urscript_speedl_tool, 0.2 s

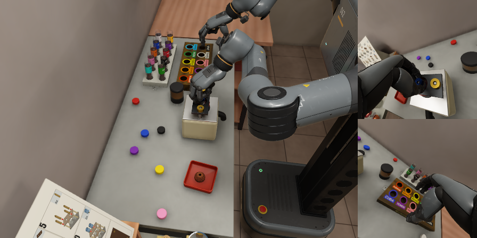R 135 646 967, -1 100 0, -99 -1 16, 73, tips 17 2 123, 28 91 125, 6 91 125, -13 40 67. L 66 663 666, 0 100 0, 91 0 42, 18, tips 16 -27 124, 25 -62 125, 6 -61 125, -13 -40 66. Base. Camera 1642, -2 76 65, 100 2 0

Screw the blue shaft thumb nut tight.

speedl(in_tool([0.000, 0.000, 0.000, 0.00, 0.00, 0.00]), a=5) # right
rq_move(61) # right
set_thumb([0.000, 0.000, 0.000]) # right
set_index([0.000, 0.000, 0.000]) # right
set_middle([0.000, 0.000, 0.000]) # right
set_ring([0.000, 0.000, 0.000]) # right
speedl(in_tool([0.000, 0.000, 0.000, 0.00, 0.00, 0.00]), a=5) # left
rq_move(251) # left
set_thumb([0.007, -0.059, -0.024]) # left
set_index([-0.006, 0.025, -0.009]) # left
set_middle([0.000, 0.025, -0.011]) # left
set_ring([0.001, 0.000, -0.012]) # left
set_base([0.000, 0.000, 0.00])
